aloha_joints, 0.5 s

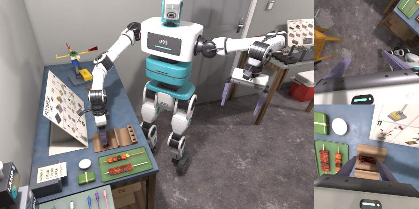R joints 68 9 -68 49 -118 90 79, 591 -113 60, -1 0 -100, -68 -73 1, 80. L joints 6 109 6 104 111 -97 16, 351 472 325, 0 0 -100, 0 -100 0, 128. Torso joints 394. Base. Camera 1170 453 871, -72 -33 -60, -45 89 5
[0.099, 1.900, 0.109, 1.819, 1.942, -1.686, 0.273, 1.00, 1.196, 0.163, -1.182, 0.857, -2.056, 1.570, 1.378, 0.62, 0.394, 0.000, 0.000, 0.000]

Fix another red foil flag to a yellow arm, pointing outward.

[0.099, 1.900, 0.109, 1.819, 1.942, -1.686, 0.273, 1.00, 1.189, 0.169, -1.183, 0.863, -2.060, 1.557, 1.381, 0.62, 0.394, 0.000, 0.000, 0.000]
